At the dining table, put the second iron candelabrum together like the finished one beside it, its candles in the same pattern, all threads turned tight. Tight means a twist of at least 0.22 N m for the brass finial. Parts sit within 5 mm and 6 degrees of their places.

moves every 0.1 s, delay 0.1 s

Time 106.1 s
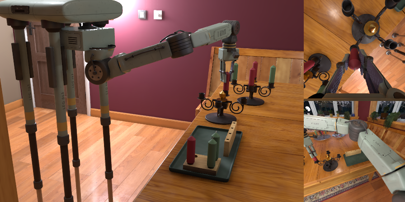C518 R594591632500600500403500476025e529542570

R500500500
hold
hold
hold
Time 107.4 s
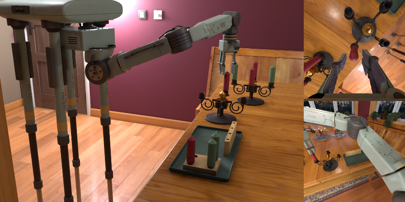C518 R594578631500600500403500475044e527536573

R492483470500501501500
R488494457
R486502449500501500500
R486506448500501500500
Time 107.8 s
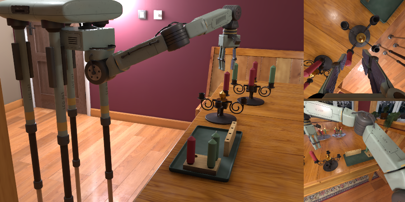C518 R589574612501600500403501477044e521533559

R486508447
R485509448500501501500
R485509448500502501500e477506459
R486508449
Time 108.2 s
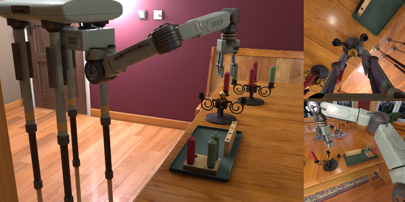C518 R583577594500600500402500478044e512534541

R486508448
R486508449500501500500
R485508449500502500500
R485508448
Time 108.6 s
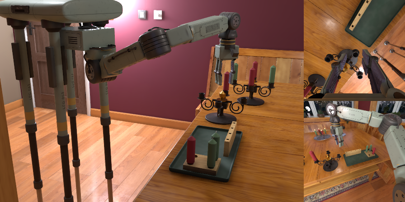C518 R576581569501600500402501480044e500536527

R486508449500501501500
R486509450500501501500
R485509449499502501500
R485508448e474509481
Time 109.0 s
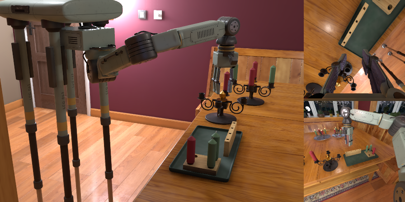C518 R571584550500600500402500482044e488539517

R486508448e475511482
R486509448500501500500
R486508448500502500500
R485508448
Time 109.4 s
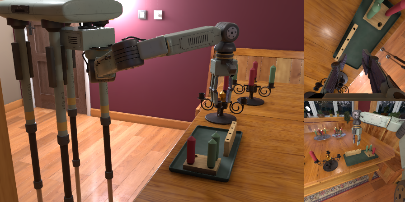C518 R565588529500600500401500484044e478543510

R485509448
R486509449499501500500
R487509452
R487511455500501500500
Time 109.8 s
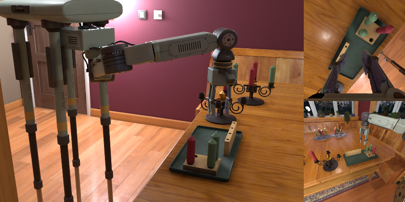C518 R558592505500600500401500485044e470546506

R490512465
R493513476
R496513486
R498510494
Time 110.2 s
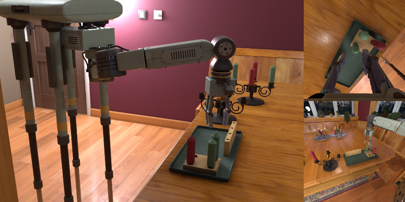C518 R555596497500600501401500485044e466549504

R500506497
hold
hold
hold
hold
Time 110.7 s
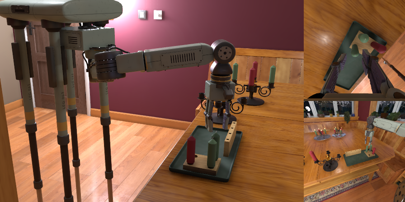C518 R555598496500600500401500485044e466550504

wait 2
R499506500
R499512500
R499520500
R499524500
R499526499
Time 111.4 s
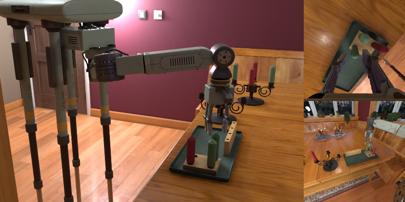C518 R555604496500600500401500485044e465554503

R500524500
R500520500
R500513500
hold
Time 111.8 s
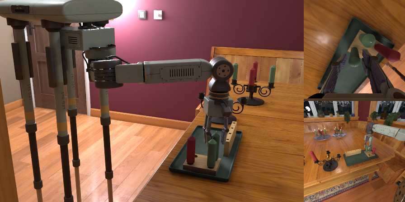C518 R555613496500600500401500485044e465557502

R500502500
hold
R500500500500500500477
hold
hold
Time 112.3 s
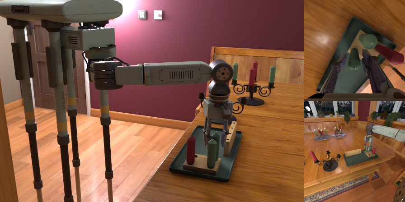C518 R555614496500600500401500485040e465558502

hold
hold
hold
hold
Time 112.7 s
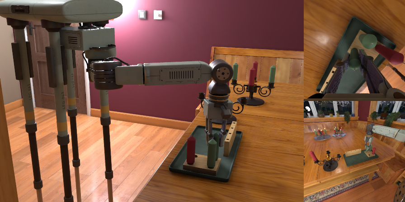C518 R555614496500600500401500485026e465557502

hold
R500500500500500500492
hold
hold
hold
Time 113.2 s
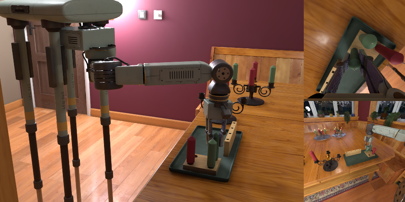C518 R555614496500600500401500485025e465557502

hold
R500495500
R500490500
R500483500
R500478502
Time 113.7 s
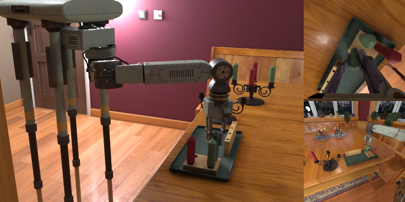C518 R555611496500600500401500485025e465556503

R501472512e503489503
R502471525
R502475539
R503481547
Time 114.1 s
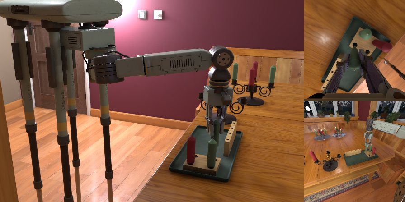C518 R555599505500600500401500485025e466550504

R503486552
R502489552
R502490554
R503490553
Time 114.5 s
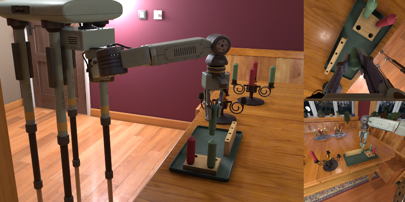C518 R556595524500600499401500485025e469546506

R503490553
R503490554
R503489553e522492511
R503489554
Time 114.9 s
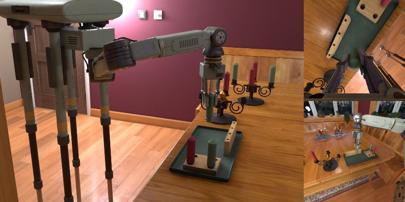C518 R558590549500600500401500485025e477541510

R503490552
R503490554
R503490553
R503489552
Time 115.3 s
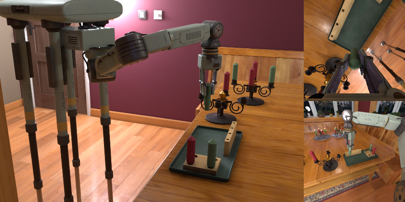C518 R559586569500600500401500485025e488536518

R503489553e528493523
R502489554e534505523
R503490553e534505525
R503491553e531497530
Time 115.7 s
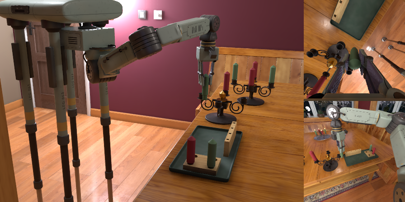C518 R560582591500600500401500485025e501536528

R502492551e525492531
R502494548
R502500540
R502506530
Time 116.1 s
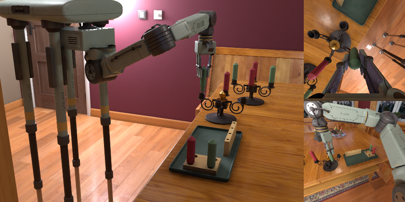C518 R561579613500600500401500485025e510532540

R501510517
R501511506
R500508501
hold
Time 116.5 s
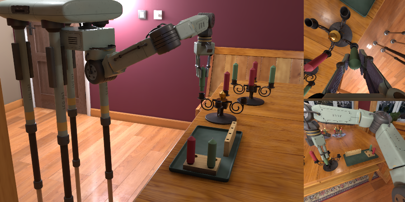C518 R562583618500600500401500485025e513534543

hold
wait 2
R500501499
R500503499
R499505499500498500500
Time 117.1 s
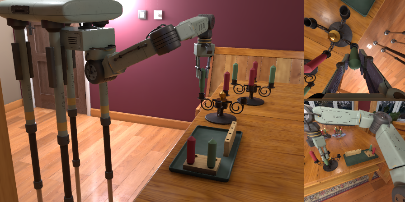C518 R562584618500600500401500485025e513534542

R500506500500492500500
R500506500500486500500
R500506501500482501500
R500505500500482500500
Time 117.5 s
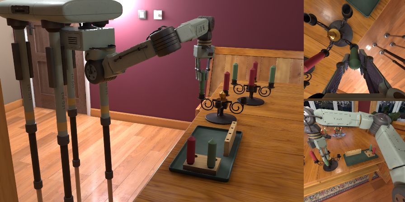C518 R562586618499600500405500469025e514537542

R500505500500488500500
R500506500
R500507500
R500506500
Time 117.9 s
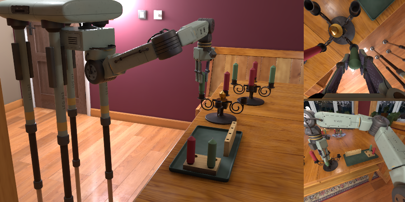C518 R562589618499600500409500459025e514538541

R500505500
R500504500
hold
hold
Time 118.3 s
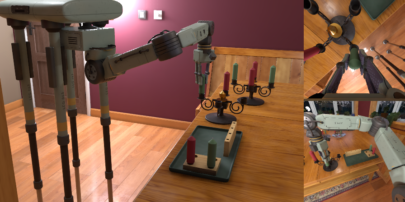C518 R562590618500600500409500459025e515539541

R500500500500500500519
hold
hold
hold
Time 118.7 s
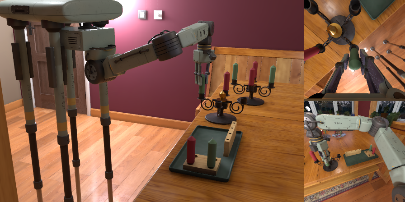C518 R562591618500600500409500459037e515539541

hold
hold
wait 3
R500494500
R500486500
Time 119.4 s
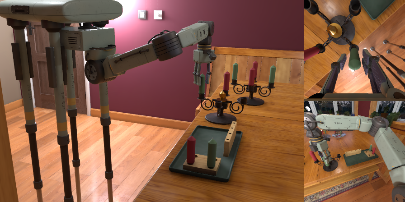C518 R562590618499600500409500459045e514539541

R500477500
R500471500e499491505
R500469496
R499471490
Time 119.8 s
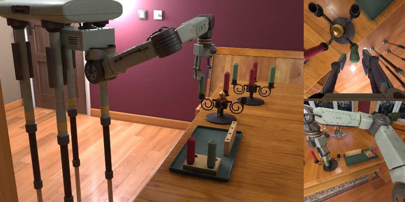C518 R562580617500600500409500459045e513535543

R498479476
R497490460
R496500449
R495506445500499500500
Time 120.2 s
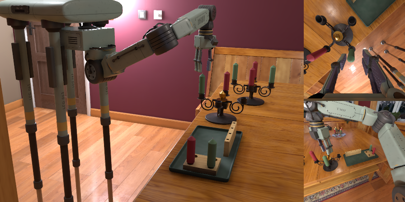C518 R560573603500600500409500459045e506534534

R495508444e474514466
R496509446
R496509446499499501500
R495509446
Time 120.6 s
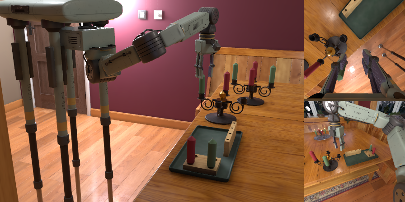C518 R559576582500600501409500458045e494539520

R495509445500499500500
R496509445500499500500
R496509444e468500484
R495509446499499500500e469497487
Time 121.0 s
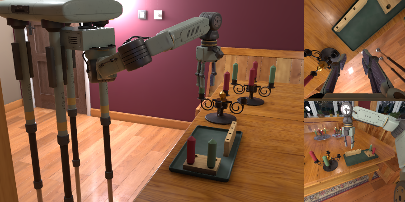C518 R556581556499600501410500456045e481543512

R495508445
R496509446500499500500
R496510444
R495510446499499500500e480499494
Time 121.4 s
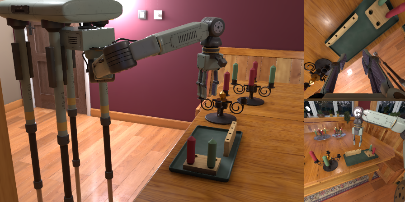C518 R555584536500600501411500455045e471546507

R495509446499499500500e480495496
R496508445499499500500
R496509445
R496510444499499500500
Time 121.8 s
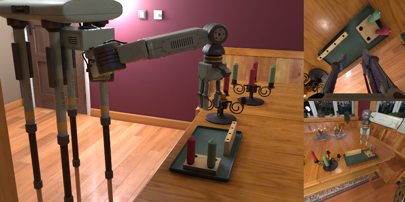C518 R553588513499600500411500454045e464546505

R496509447
R496510449
R497512457
R497514466
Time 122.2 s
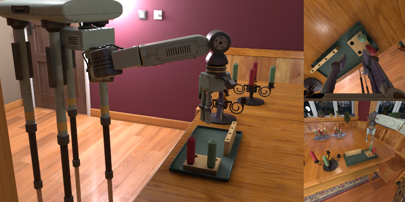C518 R550592491499600500412499453045e463549504

R499513479
R499512488
R500509495
hold
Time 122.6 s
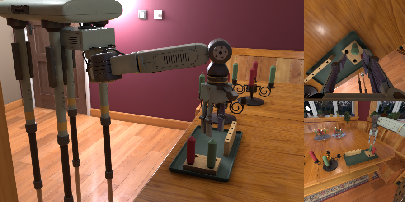C518 R550598483499600500412499453045e463552503

R501500500500499499500
R500500501
R500500500500500500500
hold
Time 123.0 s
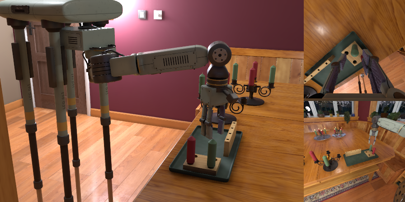C518 R550598483500600500412500452045e463552503

hold
hold
R500506500
R499513500
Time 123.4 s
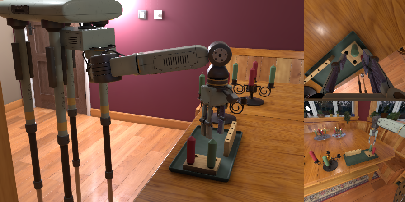C518 R550598483500600500412500453045e463552503

R499521500
R499524499
R500526500
R500525500
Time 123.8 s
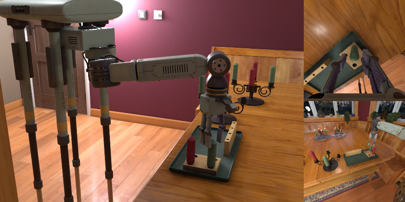C518 R549608483500600500412499453045e462557502

R500519500
R500513500
R500506500
hold
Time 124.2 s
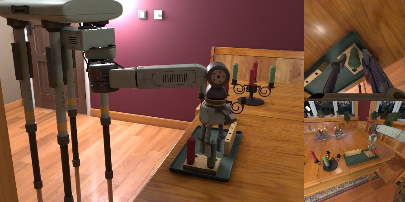C518 R550614483500600500412500453045e462560501

hold
R500500500500500500476
R500500500
hold
hold
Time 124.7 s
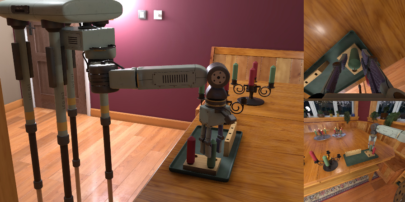C518 R550614483500600500412499453032e462560501

hold
hold
hold
hold
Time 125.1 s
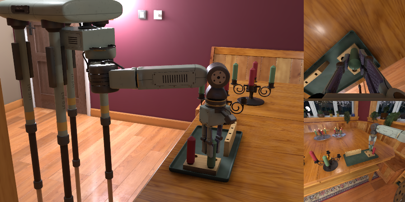C518 R550614483500600500412499453026e462560501

R500500500500500500492
hold
hold
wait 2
R500495500
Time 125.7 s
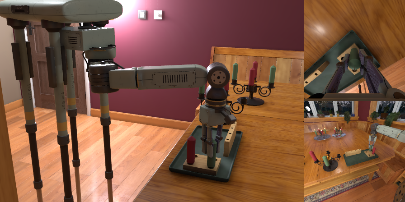C518 R550614483500600500412499453025e462560501

R500490500
R500482500
R501477502
R506473512
